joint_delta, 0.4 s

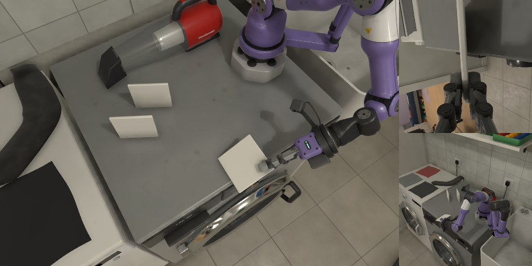R joints -48 51 99 69 32 -26, 331 54 47, 39 -75 -53, -37 40 -84, 5. Camera 573 -28 615, -45 -12 -88, -22 98 -2

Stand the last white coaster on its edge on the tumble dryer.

R499475516505504491495
